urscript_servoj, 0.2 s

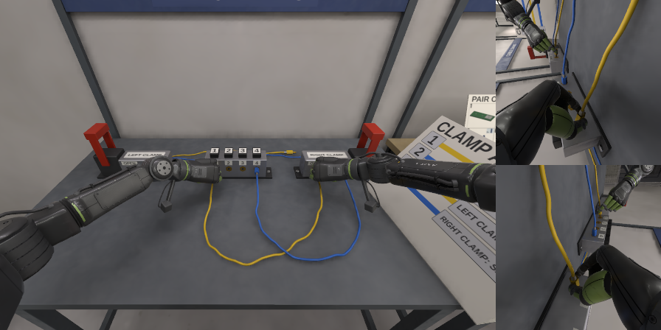R joints 97 41 -129 67 8 23 25, 682 -240 52, 77 1 -64, -2 100 -1, 4, tips 16 33 124, 16 59 125, 7 45 63, -10 43 56, -22 42 51. L joints 69 34 -77 70 101 -30 -96, 682 119 46, 77 -7 -64, 9 100 0, 3, tips 15 -35 124, 16 -60 125, 7 -45 63, -10 -43 56, -22 -42 50. Torso joints 370. Base. Head 0 37. Camera 111 0 532, 79 0 -61, 0 -100 0
servoj([1.6932, 0.7127, -2.2476, 1.1751, 0.1433, 0.3934, 0.4315]) # right
rq_move(244) # right
set_thumb([0.016, 0.033, 0.124]) # right
set_index([0.016, 0.059, 0.125]) # right
set_middle([0.007, 0.045, 0.063]) # right
set_ring([-0.010, 0.043, 0.056]) # right
set_little([-0.022, 0.042, 0.051]) # right
servoj([1.2036, 0.6012, -1.3354, 1.2191, 1.7626, -0.5164, -1.6815]) # left
rq_move(248) # left
set_thumb([0.015, -0.035, 0.124]) # left
set_index([0.016, -0.060, 0.125]) # left
set_middle([0.007, -0.045, 0.063]) # left
set_ring([-0.010, -0.043, 0.056]) # left
set_little([-0.022, -0.042, 0.050]) # left
set_torso([0.370])
set_base([0.000, 0.000, 0.0000])
set_head([-0.0011, 0.6507])

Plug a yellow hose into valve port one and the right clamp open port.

servoj([1.6889, 0.7045, -2.2452, 1.1558, 0.1443, 0.4052, 0.4337]) # right
rq_move(255) # right
set_thumb([0.016, 0.048, 0.120]) # right
set_index([0.018, 0.045, 0.121]) # right
set_little([-0.022, 0.041, 0.051]) # right
servoj([1.2014, 0.5969, -1.3298, 1.2115, 1.7644, -0.5144, -1.6933]) # left
rq_move(255) # left
set_thumb([0.016, -0.049, 0.119]) # left
set_index([0.018, -0.046, 0.120]) # left
set_ring([-0.010, -0.043, 0.055]) # left
set_little([-0.021, -0.042, 0.051]) # left
